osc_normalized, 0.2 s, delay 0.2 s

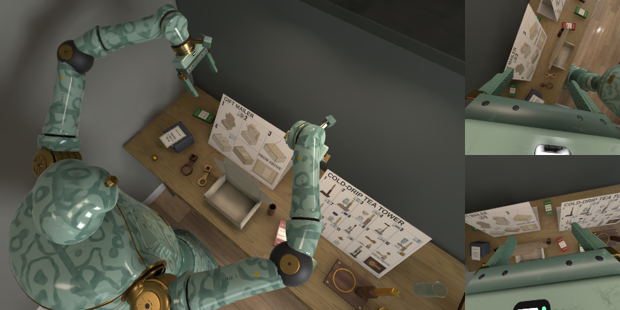R 617 -219 500, 40 8 -91, 17 -99 -1, 110. L 541 175 569, 11 -39 -91, -96 -27 0, 110. Base. Camera 181 -364 1280, 29 34 -89, 72 -70 -3

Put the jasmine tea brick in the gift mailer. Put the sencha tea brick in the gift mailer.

[0.002, -0.001, -0.119, 0.000, 0.000, 0.000, -1.00, -0.002, 0.000, -0.117, 0.000, 0.000, 0.000, -1.00, 0.000, 0.000, 0.000]
